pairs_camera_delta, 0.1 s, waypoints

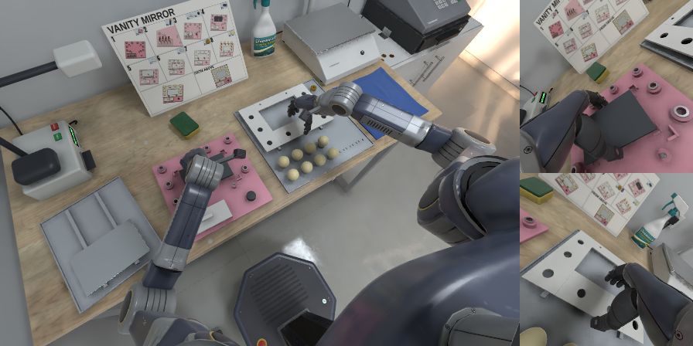R 136 -179 842, -7 46 89, -51 -78 36, 75, tips 15 2 125, 21 92 125, 4 92 125, -13 93 121, -27 93 108. L -171 -5 760, -3 44 90, 49 79 -37, 85, tips 15 4 124, 24 -96 125, 6 -97 125, -10 -43 56, -22 -42 51. Base. Camera 1611, 3 -44 -90

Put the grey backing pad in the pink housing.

R: position x=+0 y=+0 z=+0 rotation rx=+0.1 ry=+0.2 rz=+0.5 grip=-1 thumb thumb_x=+0 thumb_y=+0 thumb_z=+0 index index_x=+0 index_y=+0 index_z=+0 middle middle_x=+0 middle_y=+0 middle_z=+0 ring ring_x=+0 ring_y=+0 ring_z=+0 little little_x=+0 little_y=+1 little_z=+0 | L: position x=-2 y=+2 z=+4 rotation rx=+1.9 ry=-2.1 rz=+0.0 grip=-15 thumb thumb_x=+0 thumb_y=-14 thumb_z=+1 index index_x=-1 index_y=+9 index_z=+1 middle middle_x=+0 middle_y=+6 middle_z=+0 ring ring_x=+0 ring_y=+0 ring_z=+0 little little_x=+0 little_y=+0 little_z=+0 | base forward=+0 left=+0 turn_left=+0.0
